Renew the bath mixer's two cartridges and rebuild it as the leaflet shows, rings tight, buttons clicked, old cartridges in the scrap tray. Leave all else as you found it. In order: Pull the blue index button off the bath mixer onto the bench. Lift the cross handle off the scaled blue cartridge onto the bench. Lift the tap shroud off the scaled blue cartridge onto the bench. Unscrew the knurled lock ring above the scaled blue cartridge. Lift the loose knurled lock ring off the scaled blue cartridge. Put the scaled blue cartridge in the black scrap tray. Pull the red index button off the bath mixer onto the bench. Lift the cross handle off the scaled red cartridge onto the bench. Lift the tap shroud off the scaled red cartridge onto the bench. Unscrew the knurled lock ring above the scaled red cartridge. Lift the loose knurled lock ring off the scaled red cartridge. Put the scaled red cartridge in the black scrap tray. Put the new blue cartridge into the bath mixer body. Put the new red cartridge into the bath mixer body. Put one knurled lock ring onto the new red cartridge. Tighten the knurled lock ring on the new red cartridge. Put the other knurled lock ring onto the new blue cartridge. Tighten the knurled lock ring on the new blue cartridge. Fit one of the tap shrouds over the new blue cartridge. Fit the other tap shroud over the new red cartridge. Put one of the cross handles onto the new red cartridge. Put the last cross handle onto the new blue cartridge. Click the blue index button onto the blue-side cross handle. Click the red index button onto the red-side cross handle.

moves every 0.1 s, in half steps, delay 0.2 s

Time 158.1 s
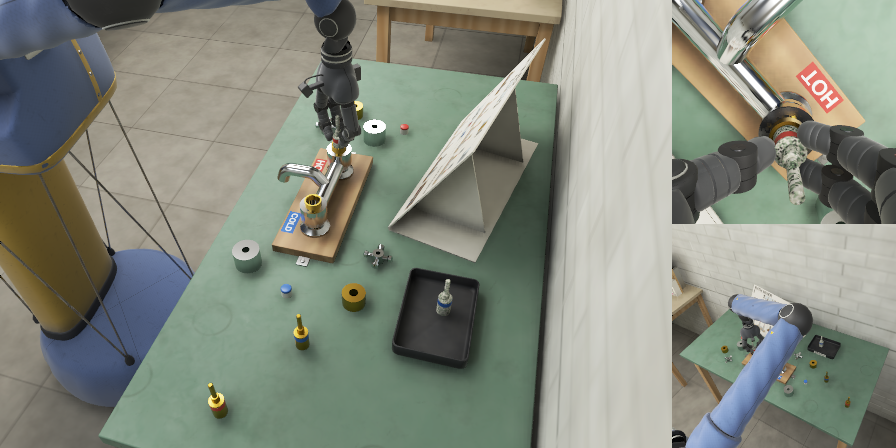C547 R494690498500600500452500588012t500483675i515519678m485516677e429568418

R511458466
R523472439t500516493i500484494m500487495
R531486417t500517493i500483494e481498467
R536494407e481500467
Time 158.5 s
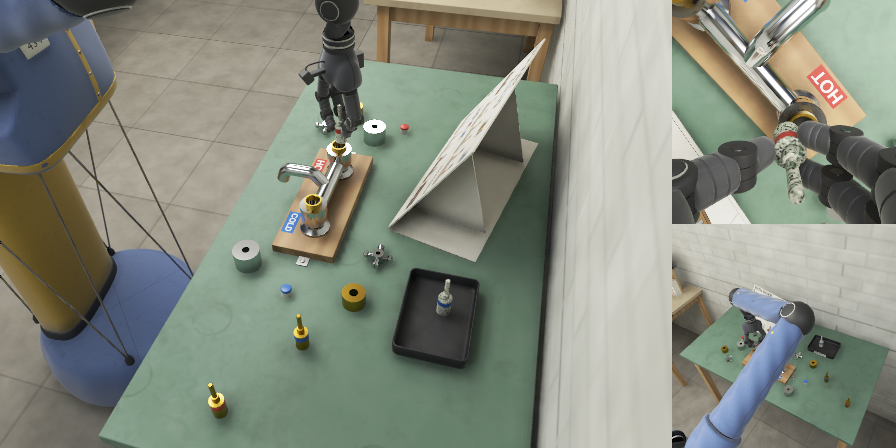C547 R497682490500600500452500588012t500483675i515519678m485516677e425564414

R535496406e482504468
R535498406e485508468
R535498406e489512473
R535500406t500516494i500484494m500488496e491514476
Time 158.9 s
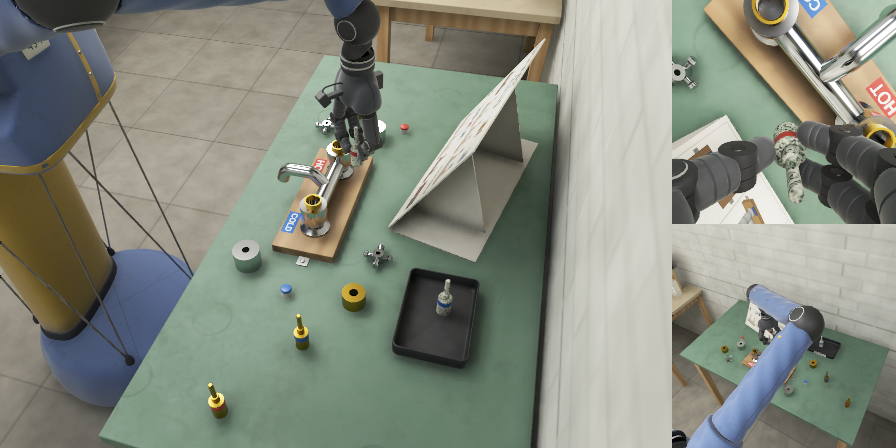C547 R505682469500600501452499588012t500483675i515519678m485516677e421564406

R535504406t500515494i500485494m500489496e495514481
R535504406e498514484
R535506406t500514494i500486495m500490496e500518487
R535508406t500513494e503520490
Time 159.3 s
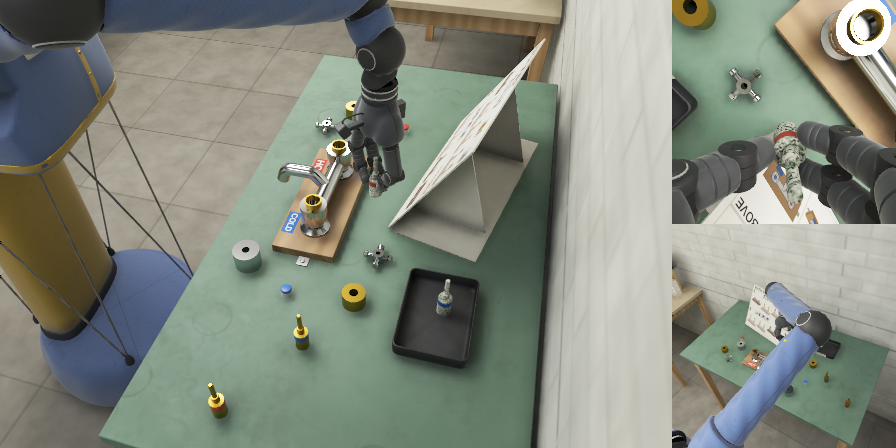C547 R513683447499600501452499588012t500483676i515519678m485516677e418566401

R536510407t500513495e507522492
R535512409i500487495m500491497e510524497
R533514407
R533516407
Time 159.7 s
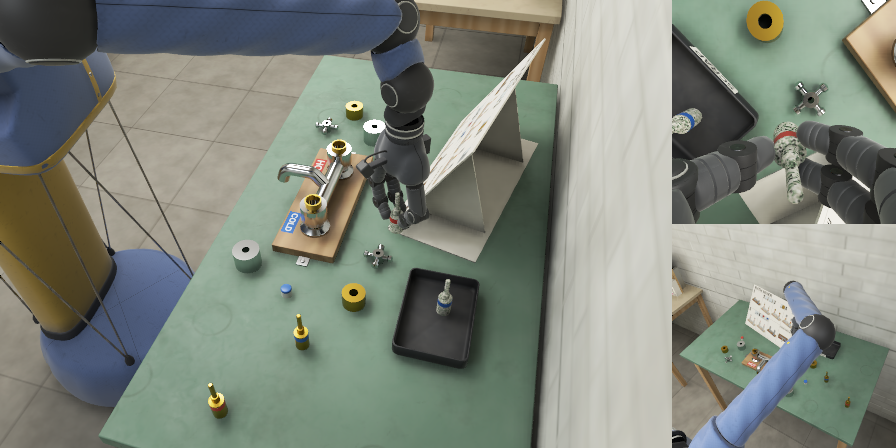C547 R521686426499600501452499588012t500483676i515519678m485516677e418570398

R535518409
R534522411t500512495
R532530415496502498500e529564505
R529538424e532568508
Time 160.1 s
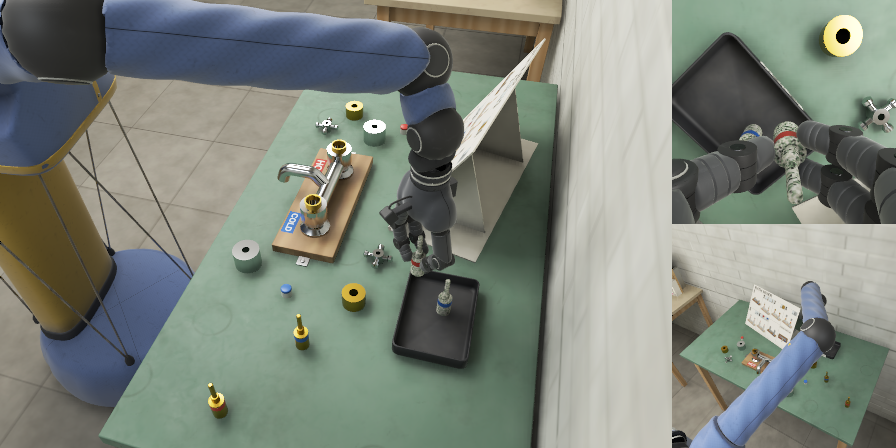C547 R529691405499600501452498588012t500482676i515519678m485516677e422577399

R520540441
R511532468
R504522489
R499508498
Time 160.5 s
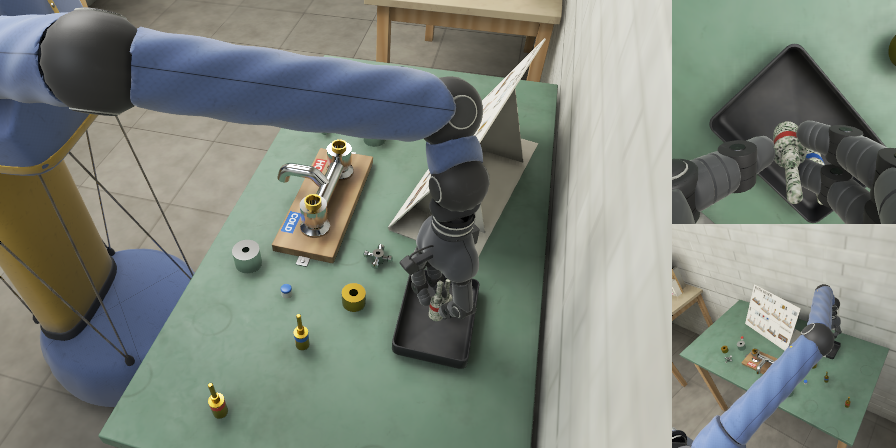C547 R535700391500600501453499588012t500482676i515519678m485516677e426587399

hold
R497496502
hold
R500504503501500502500
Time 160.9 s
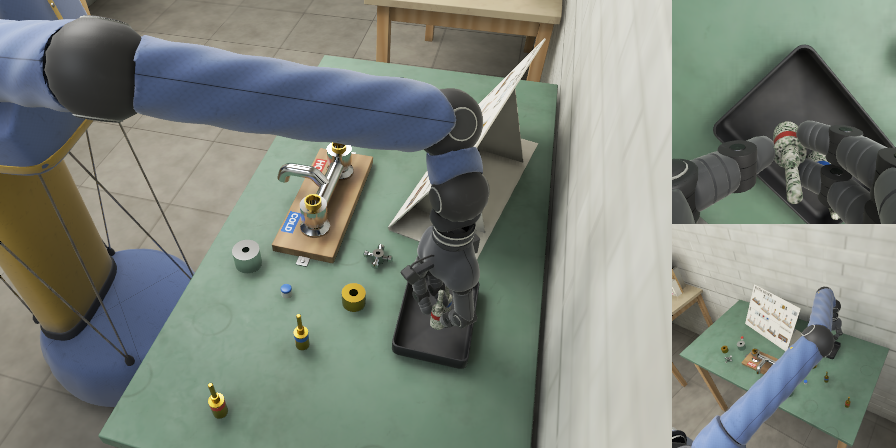C547 R535701390500600500453500588012t500482676i515519678m485516677e426588399

R498520501505500503500
R498534501505500503500
R498538501502500503500
R495532504
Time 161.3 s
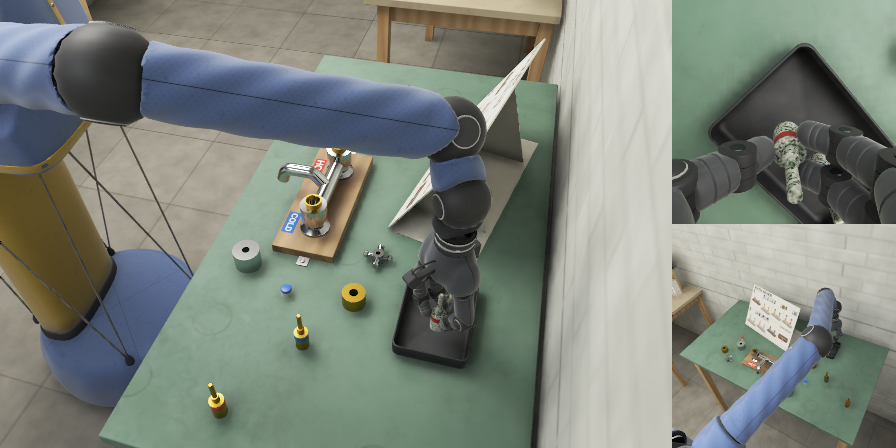C547 R535706390498600503453497588012t500482676i515519678m485516677e428592401

R497522505
R497510502
hold
hold
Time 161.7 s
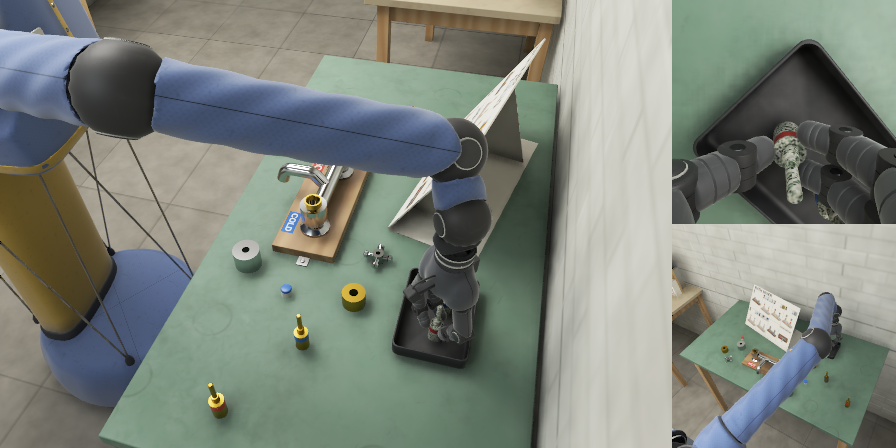C547 R535711390497600503453496588012t500483676i515519678m485516677e429596401

hold
Rt500506498i500493498m500495498
Rt500499500i500499500m500499500
R497500502500502500500t500499500i500501500m500502500
R497498502t500498500i500503500m500503500
R497484502498502497500t500497500i500504500m500504500
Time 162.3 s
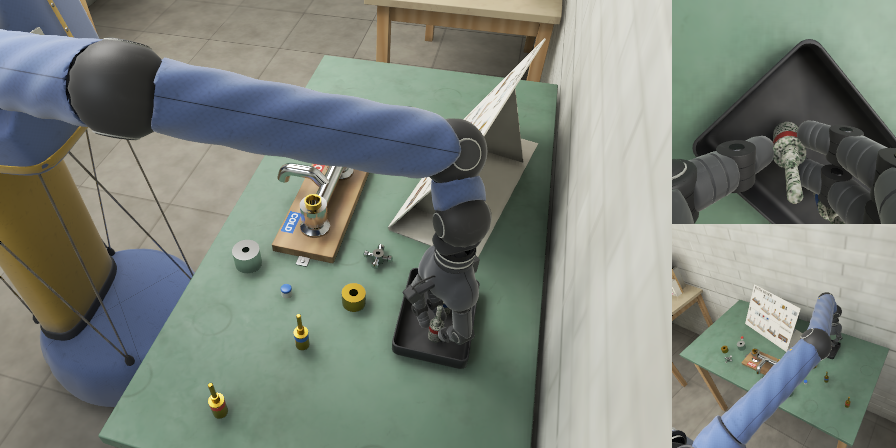C547 R535712391497600503453496588015t500481676i515520678m485517677e429596401

R498464504493500495500t500492500i500508500m500509500
R497438502495500497500t500491500i500508499m500509500
R495424504i500504500
R485432504
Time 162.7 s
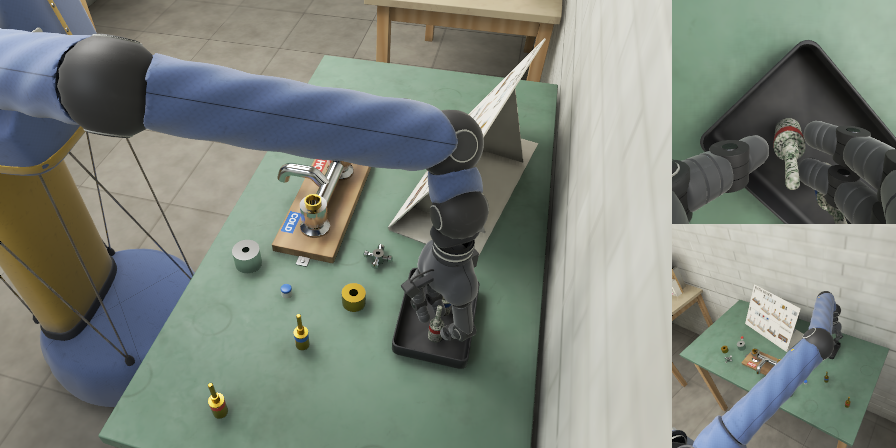C547 R535705390500600500454500589030t500473676i515527678m485525677e427591399

R473448501500500500500
R448464498
R422476495m500500501
R408484497
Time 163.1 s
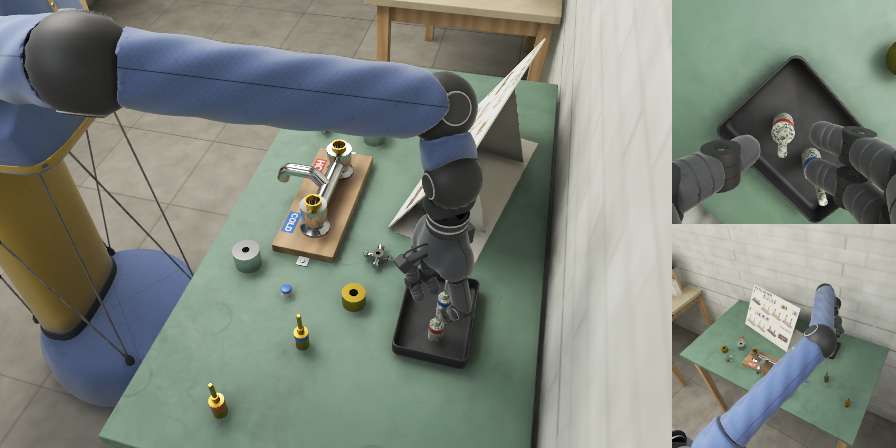C547 R529694390500600500454500589035t500470676i515528678m485528677e420582393

R403488498
R403492498501498502500
R403496498e430492441
R402498496
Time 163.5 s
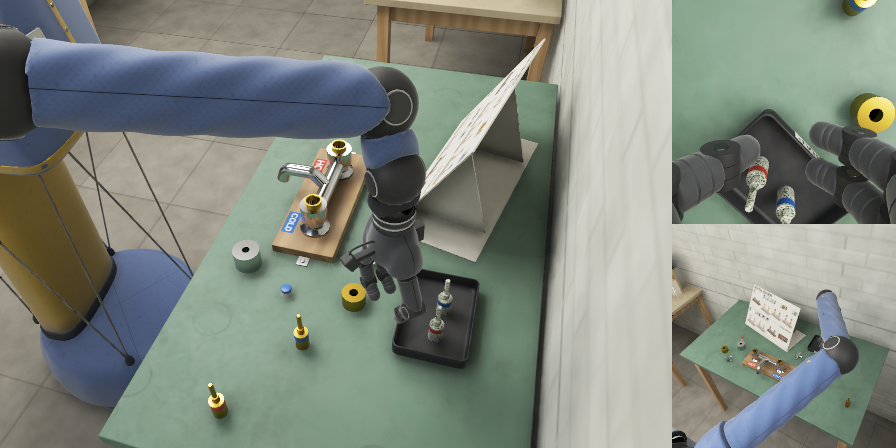C547 R508691389501600499453501588035t500470676i515528678m485528678e402578376

R403498498
R408500497
R418500496e440504460
R438500499
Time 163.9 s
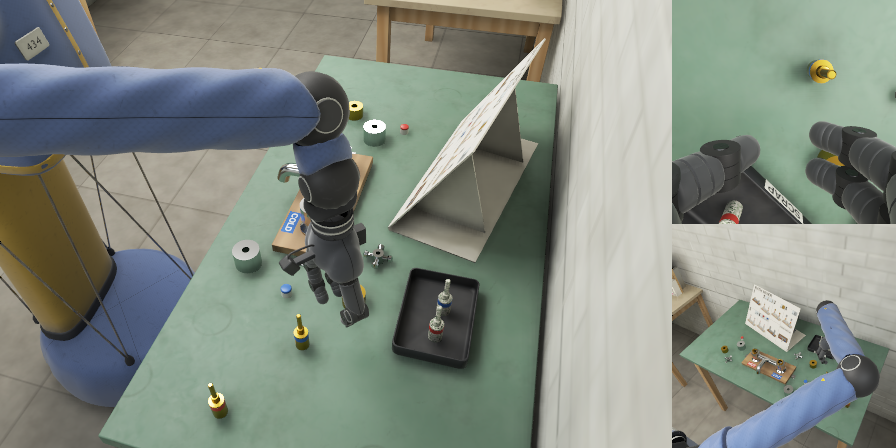C547 R487692388501600500453501588035t500470676i515528678m485528678e384577363

R460498501
R481498502
hold
hold
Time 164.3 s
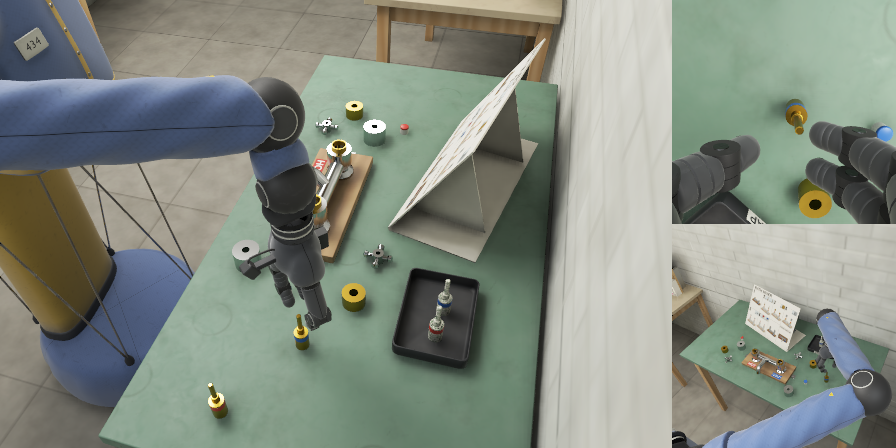C547 R478692387500600500453500588035t500470676i515528678m485528678e377577358

R497496502
R495498504
R492512506
R489530509
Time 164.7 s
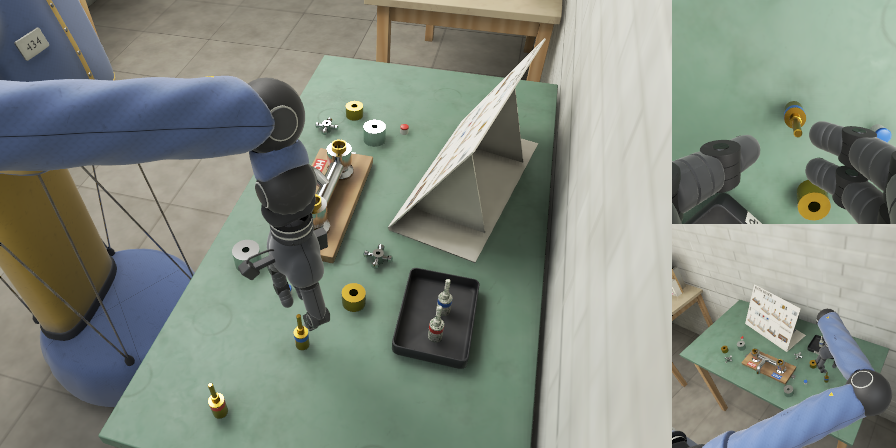C547 R478692387500600500453500588035t500470676i515528678m485528678e377577358

R491550507
R492566506
R495566507e516532498
R498556504
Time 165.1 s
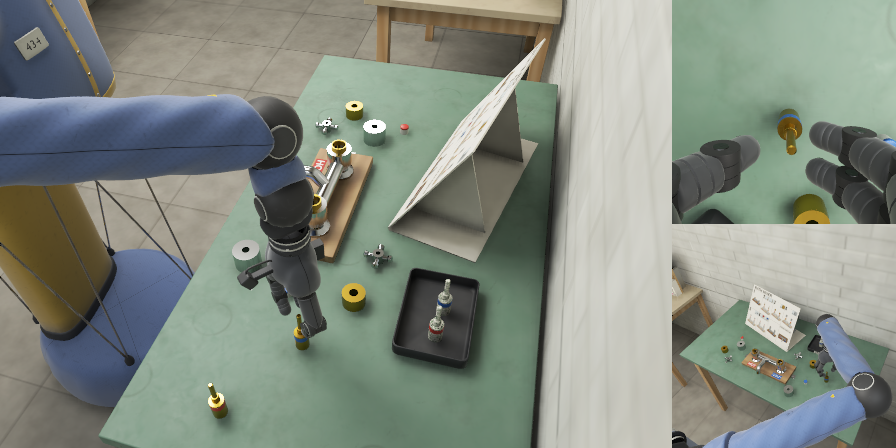C547 R476703389500600500453500588035t500470676i515528678m485528678e378583357

R498540504
R497526502e501532492
R497510502e499526493
hold
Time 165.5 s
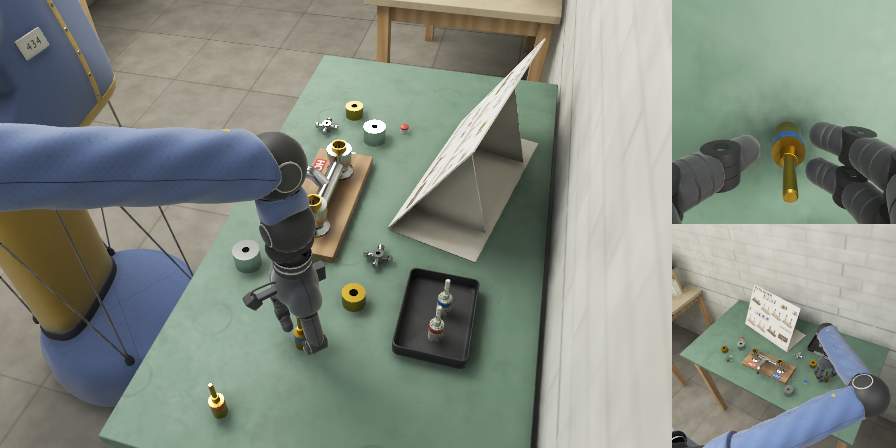C547 R476714389500600500453500588035t500470676i515528678m485528678e380588356

hold
hold
hold
Rt500507501i500491500m500491500
Rt500511501i500488500m500488500
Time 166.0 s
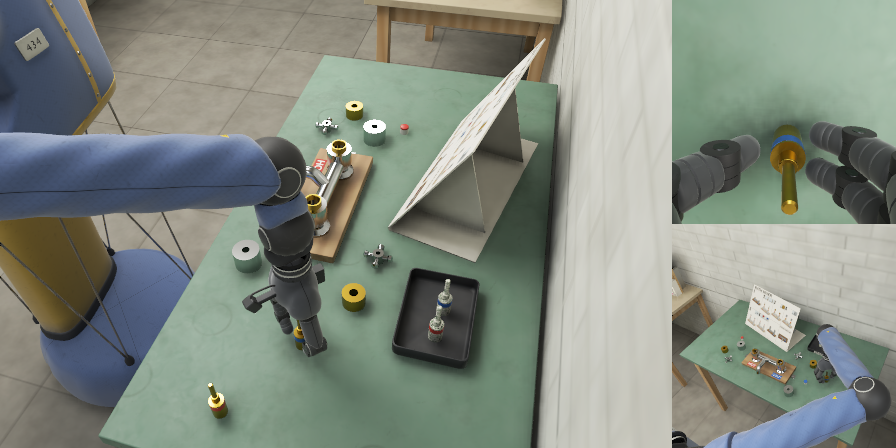C547 R476714389500600500453500588035t500470676i515528678m485528678e380589356

Rt500501500i500499499m500498499
Rt500508497i500493498m500493498
Rt500517493i500486495m500486495
Rt500525490i500479493m500479493
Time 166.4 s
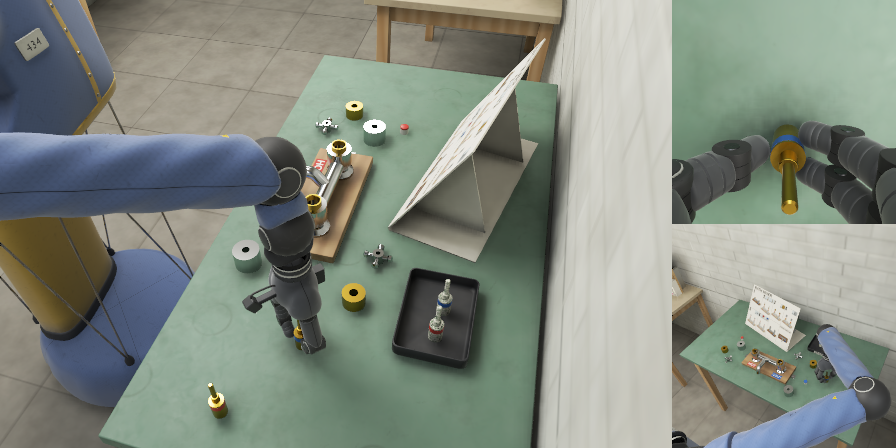C547 R476714389500600500453500588020t500478676i515521677m485520678e380589356

Rt500524489i500480492m500481492
Rm500482493
R498488504t500522490
R499470508i500481493m500483493
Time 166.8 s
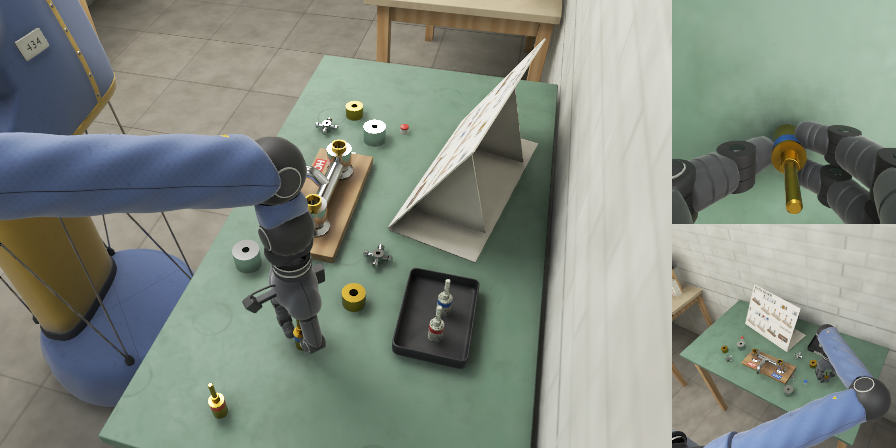C547 R476714389500600500453500588012t500482675i515517677m485515677e380589356

R501454527t500521490
R502444557
R505442580t500520491i500482493m500485494e526472523
R505444593i500483493e531468529
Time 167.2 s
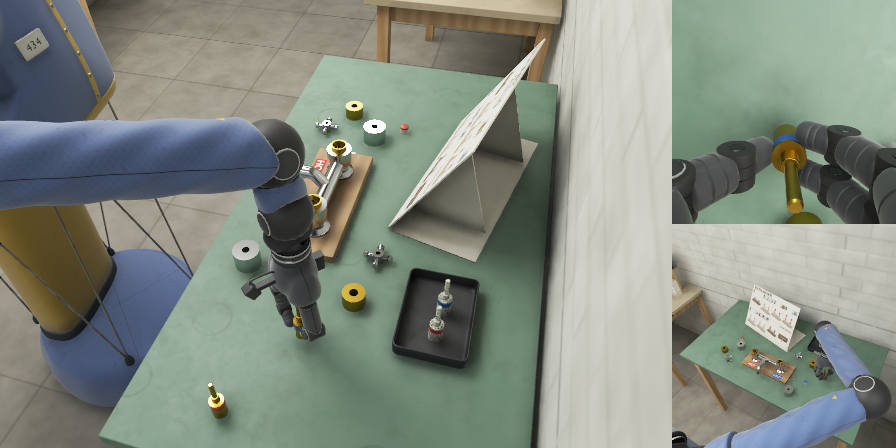C547 R476706395500600500453500588012t500482675i515517677m485515677e380585357

R506448597t500519491e535472531
R504452599t500519492e536476533
R506454600m500486494e539476536
R506456600e541478539
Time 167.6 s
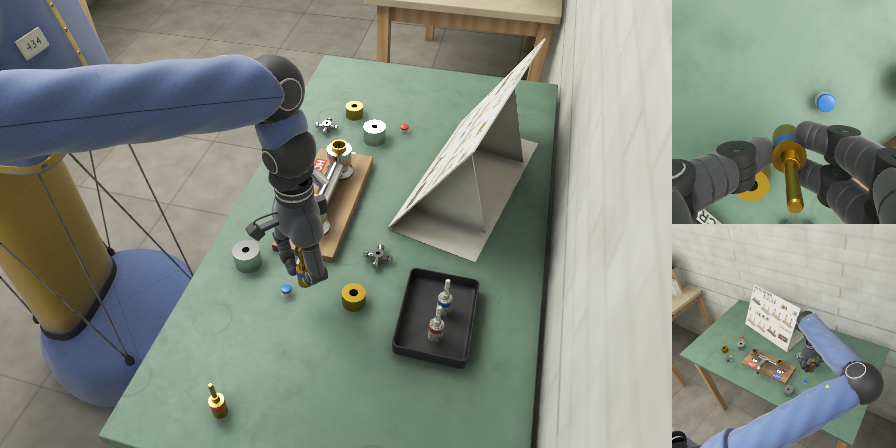C547 R478695416500600500453500588012t500482675i515517677m485515677e387578364

R505456603e542480540
R505460606e542478543
R505466603t500518492i500484494m500487495e543480545
R506472600e541466554
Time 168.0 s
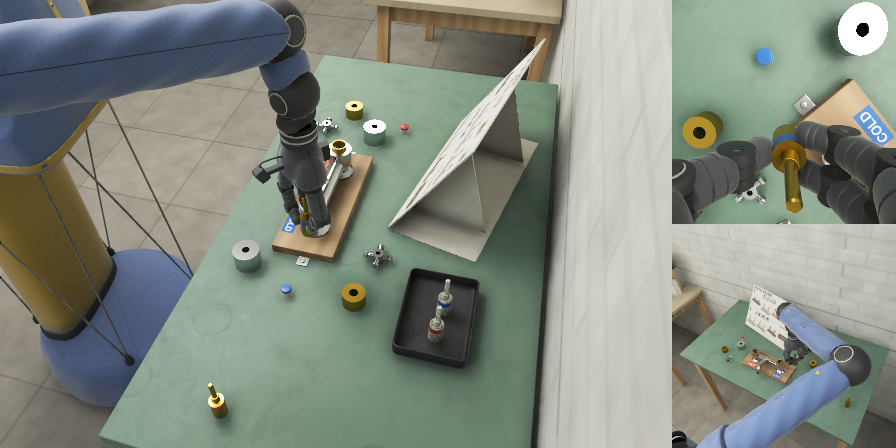C547 R479686438500600499453501588012t500482675i515517677m485515677e397572374

R502488580e531462552
R500506548e521486529
R499512524t500517493e513506507
R498508507
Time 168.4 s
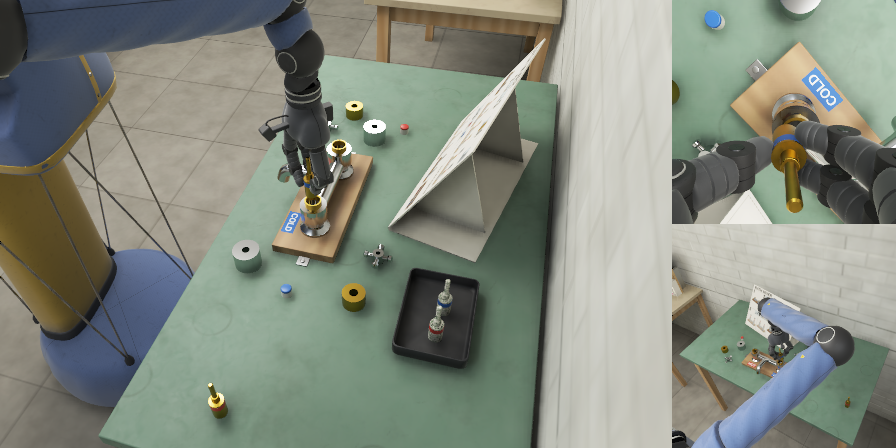C547 R480684455500600499453501588012t500482675i515517677m485515677e404565385

hold
R498496501502498499500
hold
hold
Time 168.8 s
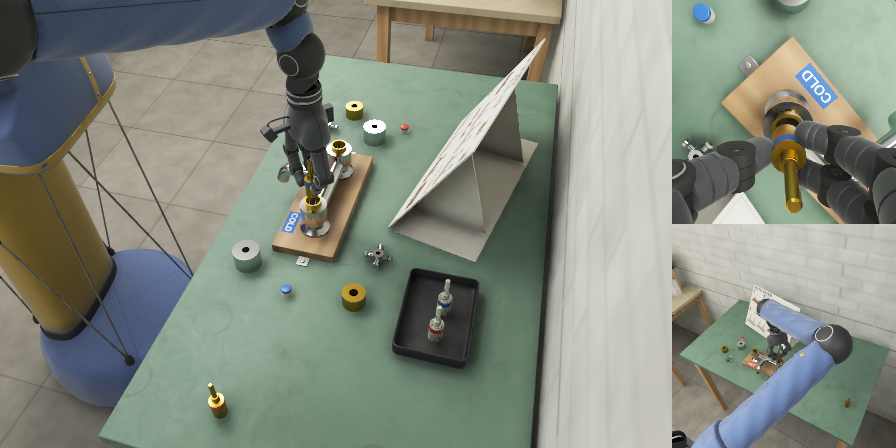C547 R480685455500600500452500588012t500482675i515517677m485515677e405566385

R500502503502500503500
R500510503505500506500
R498516501
R498518501501500502500
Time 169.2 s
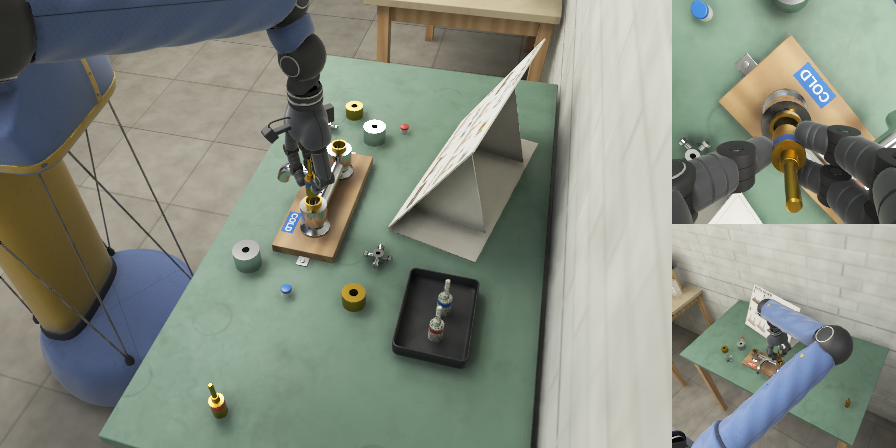C547 R480687456498600502452497588012t500482675i515517677m485515677e405567385

R497518502
R498516504
R500516503
R498516501
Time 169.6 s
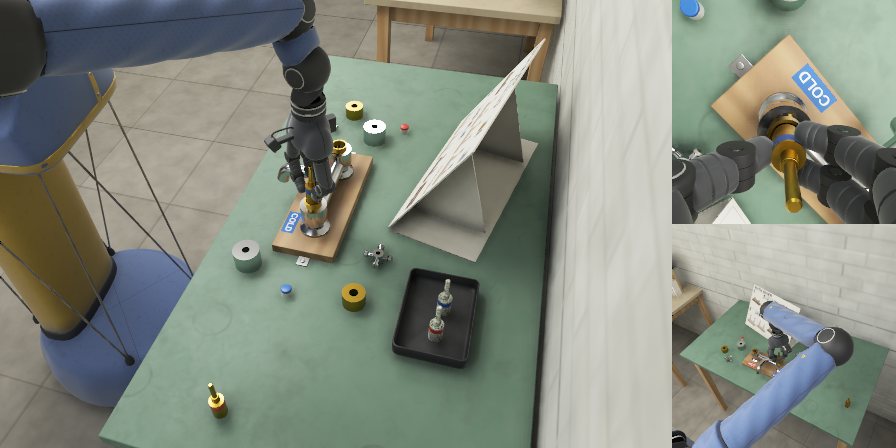C547 R480691456497600503452496588012t500482675i515517677m485515677e407570384

R497510502
R497502502
hold
hold
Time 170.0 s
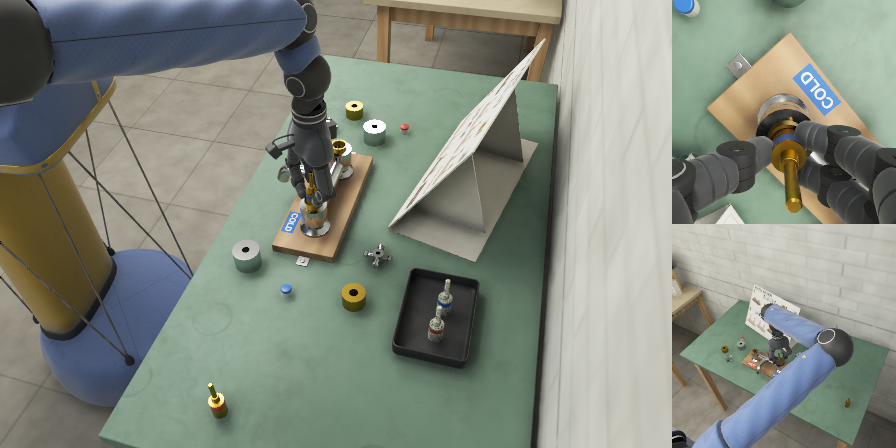C547 R480694455497600503452496588012t500482675i515517677m485515677e407572384

R500496503500502500500t500509497i500492497m500494498
Rt500499500i500499500m500499500
Rt500499500i500501500m500501500
R497494502499502498500t500498500i500503500m500503500
R497480502496502495500t500497500i500504500m500504500e497486505
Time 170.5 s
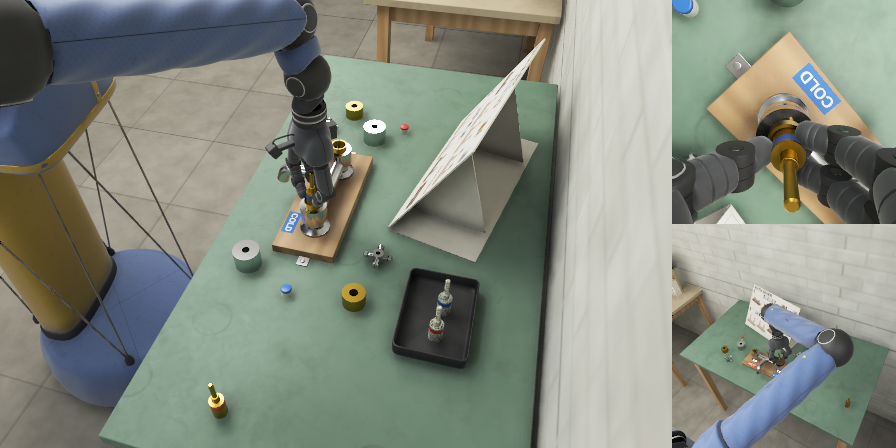C547 R480694456497600503453496588014t500480676i515518678m485516678e407572384

R497460502495500494500t500492500i500509500m500510500
R498434504496500495500t500492500m500510500
R497420502
R495428494e478466502
